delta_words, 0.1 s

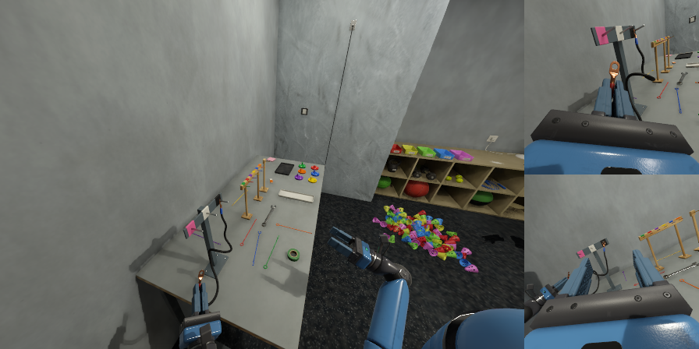R 262 518 445, -82 -28 50, 43 27 86, 70. L -194 572 290, -31 -14 94, 84 43 34, 9. Base. Camera 814, 0 50 87, 100 0 0

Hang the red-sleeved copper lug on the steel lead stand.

R left 1 tipaway 0 L left 1 tipaway 0 close 9 B500500500
